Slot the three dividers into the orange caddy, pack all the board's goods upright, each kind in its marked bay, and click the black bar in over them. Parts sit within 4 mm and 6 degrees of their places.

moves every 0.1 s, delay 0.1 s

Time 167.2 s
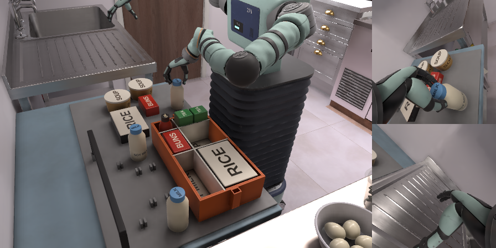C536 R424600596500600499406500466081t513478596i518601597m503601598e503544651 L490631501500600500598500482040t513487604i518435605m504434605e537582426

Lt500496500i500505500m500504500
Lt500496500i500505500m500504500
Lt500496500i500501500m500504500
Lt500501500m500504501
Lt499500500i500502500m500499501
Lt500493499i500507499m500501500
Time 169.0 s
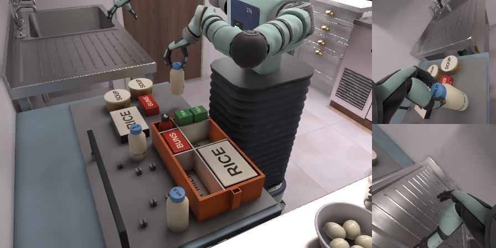C536 R424600596500600499406500466081t513478596i518601597m503601598e503544651 L491608494500600500599500483029t513481604i518440606m503440605e545564418

L507479449500498500500
L507482445
L508483443499499500500
L508485442500498500500
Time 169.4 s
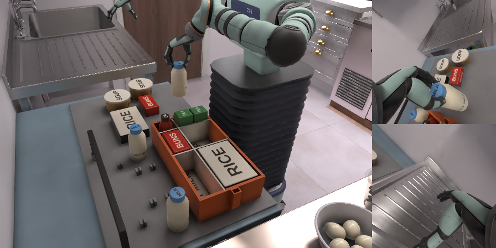C536 R424600596500600499406500466081t513478596i518601597m503601598e503544651 L493600471500600501599500484029t513481604i518440606m503440605e567559408

L507487442500498500500
L507490442499498500500
L508493442499498500500
L508496442
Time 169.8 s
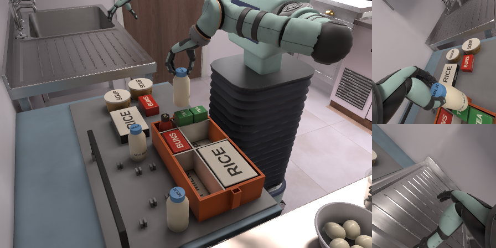C536 R424600596500600499406500466081t513478596i518601597m503601598e503544651 L496596445500600500599501487029t513481604i518440606m503440605e586555406

L507498441500499500500
L507500441499498500500
L508501443499498500500
L507503449
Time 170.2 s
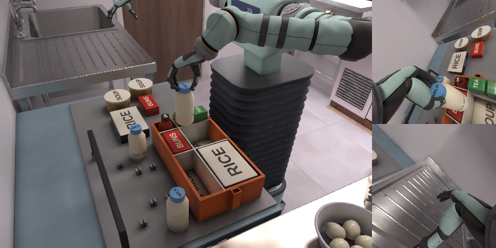C536 R424600596500600499406500466081t513478596i518601597m503601598e503544651 L499596419499600501599501489029t513481604i518440606m503440605e596555407

L506505457499499500500
L505509468499498500500i499514496
L503512479
L502513488
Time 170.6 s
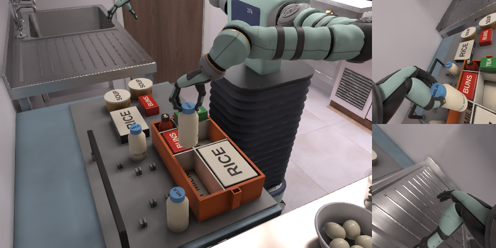C536 R424600596500600500406500466081t513478596i518601597m503601598e503544651 L501600402500600501600501491029t513481604i518440606m503440605e597557406

L502513496
L501511500
L501507502
L501503501
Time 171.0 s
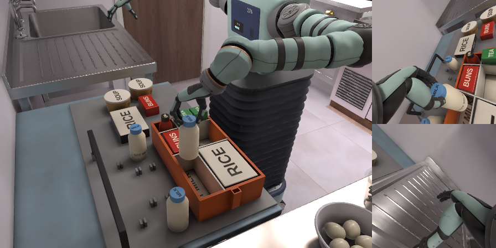C536 R424600596500600500406500466081t513478596i518601597m503601598e503544651 L501606399500600500600501492029t513481604i518440605m503440605e597559406

hold
hold
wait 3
L501497502m501504499
hold
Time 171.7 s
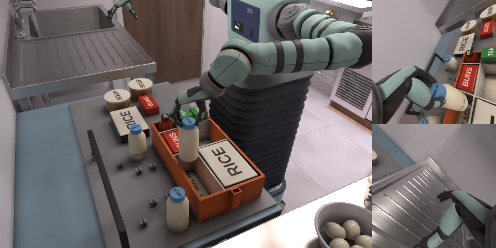C536 R424600596500600500406500466081t513478596i518601597m503601598e503544651 L501607399500600500600500492029t513481604i518440605m503440605e596559406

hold
hold
L501502501
L501507501
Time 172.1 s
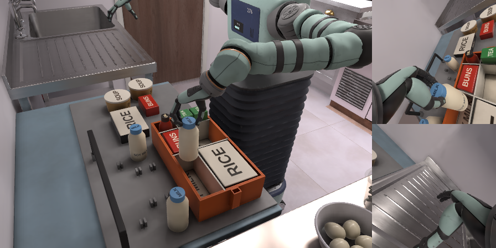C536 R424600596500600500406500466081t513478596i518601597m503601598e503544651 L501607400500600500600500492029t513481604i518440605m504440605e596559406

L501514501
L501520501
L501524501
L501524500
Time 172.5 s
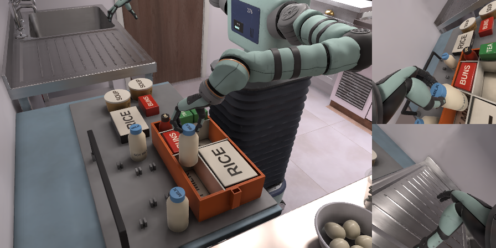C536 R424600596500600500406500466081t513478596i518601597m503601598e503544651 L501615400500600500600500491029t513481604i518440605m504440605e596562406

L501523500
L502522501
L502518501
L501512501
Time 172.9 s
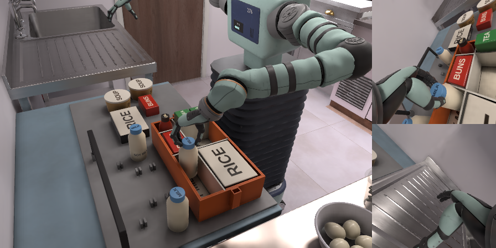C536 R424600596500600500406500466081t513478596i518601597m503601598e503544651 L501626400500600500600500492029t513481604i518440605m504440605e595567405

L501507501
L501503501
hold
hold
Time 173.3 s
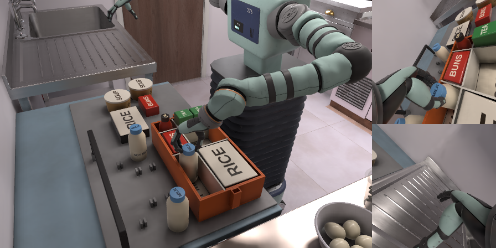C536 R424600596500600500406500466081t513478596i518601597m503601598e503544651 L501630400500600500600500492029t513481604i518440605m504440605e595568405

L501499500t501486497i499510497m500503499
L501500500t500495499i500504499m500501500
Lt500501500i500499500m500499500
L501498500t500501500i500499500m500499500
Lt500502500i500498500m500498500
L500497500t500502500i500498500m500497500
L501495500t500505500i500494500m500494500
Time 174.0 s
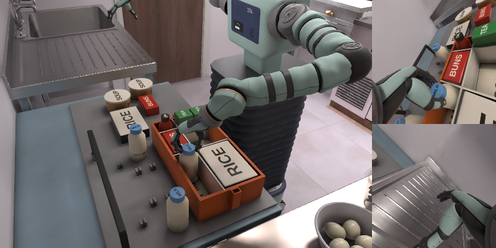C536 R424600596500600500406500466081t513478596i518601597m503601598e503544651 L501630400500600500600500492034t513484604i518438605m504438605e595568405

L501493501t500512500i500490500m500489500
L501488502t500515500i500486500m500485500
L500483504500499501500t500514500i500487500m500487500
L497482510500498501500t500508500
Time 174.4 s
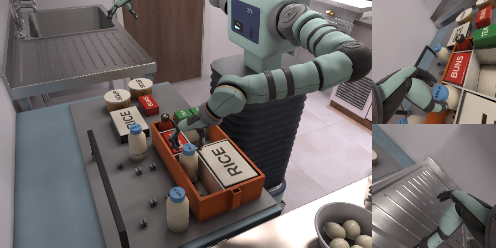C536 R424600596500600500406500466081t513478596i518601597m503601598e503544651 L501626400499600500600501492059t513496605i518425606m504425605e595566405

L493483518500497500500m500496500
L488486529500496500500
L484490540500494500500
L480493549500492500500
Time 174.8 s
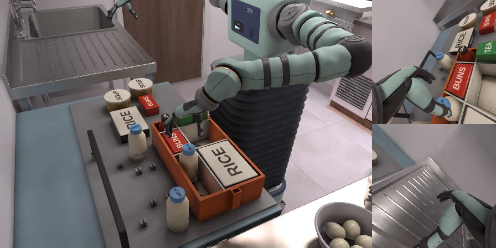C536 R424600596500600500406500466081t513478596i518601597m503601598e503544651 L497620410499600500600501497070t513502605i518420605m504420605e591565405

L478494555500492500500
L477497558501491500500e460509502
L476501558501491500500
L476504558500491500500
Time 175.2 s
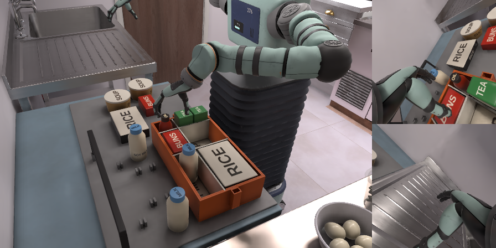C536 R424600596500600500406500466081t513478596i518601597m503601598e503544651 L486619434500600500599500510070t513502605i518420605m504419605e575569406

L477508556500491500500
L478513555501491501500
L479518555501491501500
L479521554500491500500
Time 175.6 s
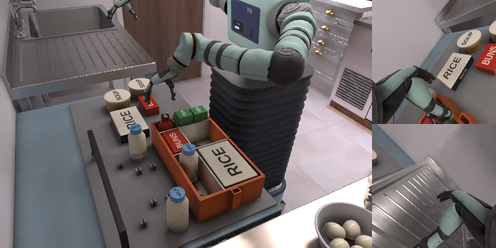C536 R424600596500600500406500466081t513478596i518601597m503601598e503544651 L476624459500600500597500524070t513502605i518420605m504419605e551577415

L479524553500492500500
L480525551500492500500
L482523548500492501500
L485519540501494501500
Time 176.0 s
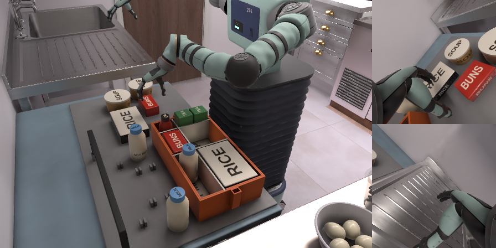C536 R424600596500600500406500466081t513478596i518601597m503601598e503544651 L466635483501600499593500536070t513502605i518420605m504419605e532586434

L489516531501495500500
L493511520
L496505511500498501500
L499501505
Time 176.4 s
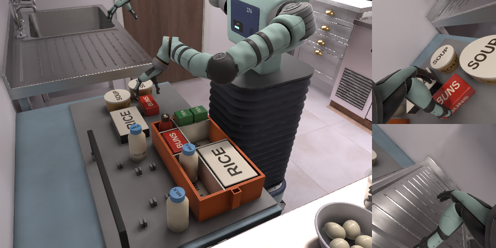C536 R424600596500600499406500466081t513478596i518601597m503601598e503544651 L461641495501600500591500542070t513502605i518420605m504419605e526590444

hold
hold
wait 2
L501499499
L501499498
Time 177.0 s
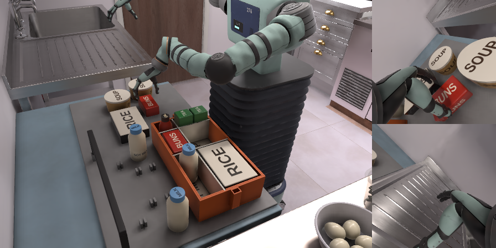C536 R424600596500600499406500466081t513478596i518601597m503601598e503544651 L461642496500600500590500543070t513502605i518420605m504419605e525591445

L502499498
hold
hold
hold
L501501500
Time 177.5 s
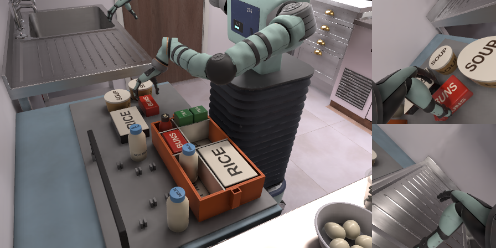C536 R424600596500600499406500466081t513478596i518601597m503601598e503544651 L461642495500600500590500543070t513502605i518420605m504419605e526591444

L501504500
L502508499
L502512499
L501514500
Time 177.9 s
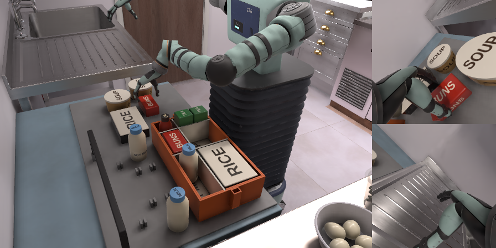C536 R424600596500600499406500466081t513478596i518601597m503601598e503544651 L461646495500600500590500543070t513502605i518420605m504419605e526593445

L501513500
L502510499e500503501
L502505499
L501501499
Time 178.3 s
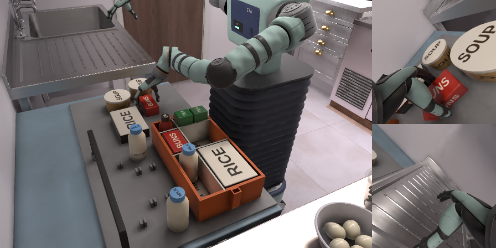C536 R424600596500600499406500466081t513478596i518601597m503601598e503544651 L461651495500600500590500543070t513502605i518420605m504420605e526595445

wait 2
L501499500t500497500i500502500m500503500
Lt500495500i500505500m500505500
hold
Lt500496500i500505500m500505500
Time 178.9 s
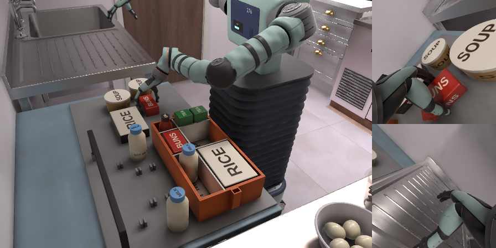C536 R424600596500600499406500466081t513478596i518601597m503601598e503544651 L461651495500600500590500543062t513498605i518424605m504424605e526595446

Lt500496500i500505500m500505500
Lt500496500m500505500
Lt500496500i500505500m500505500
Lt500501500i500505500m499500500
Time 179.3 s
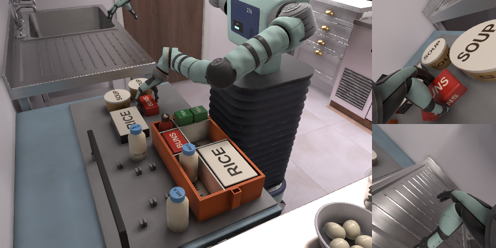C536 R424600596500600499406500466081t513478596i518601597m503601598e503544651 L461651495500600500590500543054t513496605i518430605m503429605e526595446

Lt500499500i499500500m499500500
Lt500491500i499504500m500502500
Lt501482499i499508499m500505499
Lt501479498i500512499m501507499
L501497499
L501492499t501480498i500513499m500508499
L502483500
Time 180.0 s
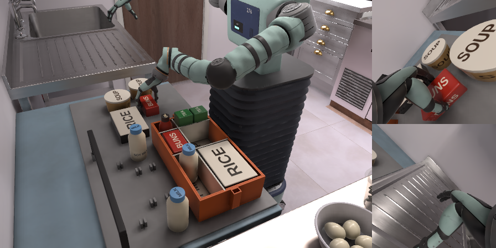C536 R424600596500600499406500466081t513478596i518601597m503601598e503544651 L461651495500600500590500543051t513492605i518430605m504429605e526595445

L502471499
L502460497
L505457490
L509459481
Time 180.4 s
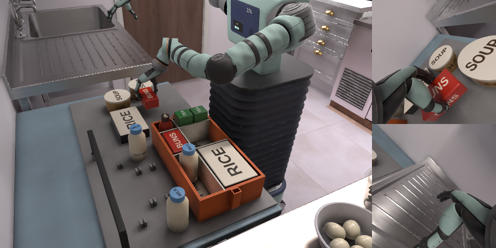C536 R424600596500600499406500466081t513478596i518601597m503601598e503544651 L461638494500600500590500543051t513493605i518430605m503430605e526587441

L513464470e513476473
L517468461
L520473453
L522477447
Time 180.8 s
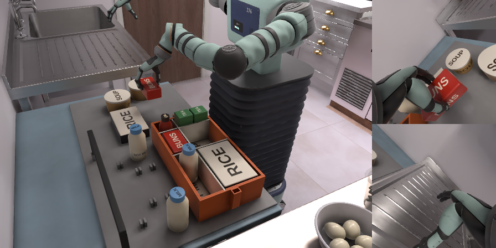C536 R424600596500600499406500466081t513478596i518601597m503601598e503544651 L467623480499600500591501543051t513493605i518430605m503430605e535578427

L524479445
L524481444
L524484443
L524486443
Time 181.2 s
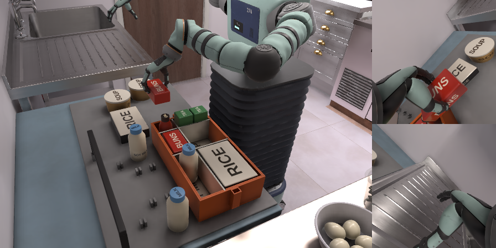C536 R424600596500600499406500466081t513478596i518601597m503601598e503544651 L477615456499600500591501542051t513493605i518430605m503430605e555572412

L524488443
L524491445
L521497451
L518503459
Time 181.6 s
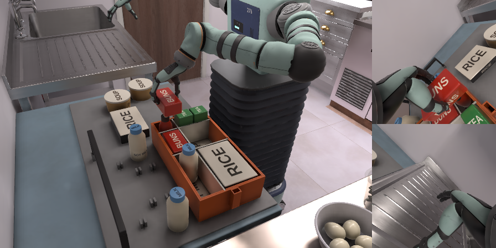C536 R424600596500600499406500466081t513478596i518601597m503601598e503544651 L487611432500600500591500542051t513493605i518430605m503430605e576567406

L513512470
L508520481
L505525491
L503526497
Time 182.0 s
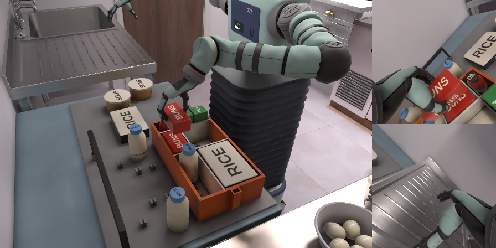C536 R424600596500600499406500466081t513478596i518601597m503601598e503544651 L491618420500600500591500543051t513493605i518430605m503430605e583570405

L501519500
L501511501
hold
L501500500
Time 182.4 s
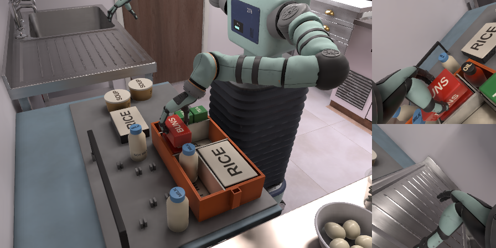C536 R424600596500600500406500466081t513478596i518601597m503601598e503544651 L491626420500600500590500543051t513493605i518430605m503430605e583573405

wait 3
Lt500480497
L501498501
hold
L501497501
hold
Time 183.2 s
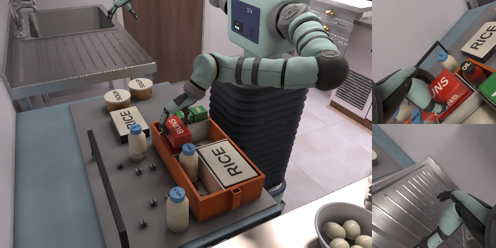C536 R424600596500600499406500466081t513478596i518601597m503601598e503544651 L491626420500600500590500543050t512493605i518430605m503430605e583573405

hold
hold
L501499500501500500500
L501500499502500500500
L501501499503500501500
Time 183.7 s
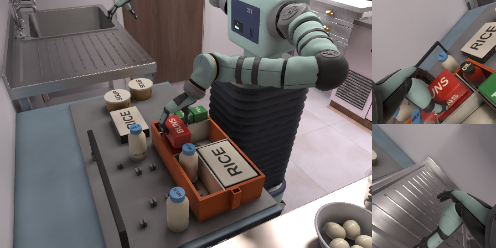C536 R424600596500600499406500466081t513478596i518601597m503601598e503544651 L491626420500600501590500543050t512493604i518430605m503430605e583573405

L501501499503500501500
L501502499502500501500
L501503499
L501504500
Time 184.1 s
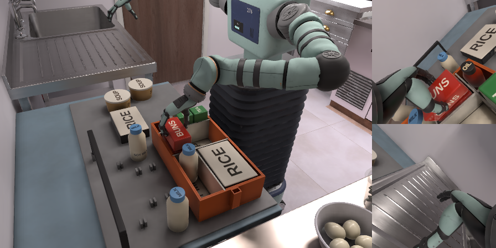C536 R424600596500600499406500466081t513478596i518601597m503601598e503544651 L491628419499600504590499543051t512493604i518430605m503430605e584574405

L501504500
L501503500
L502503500
hold
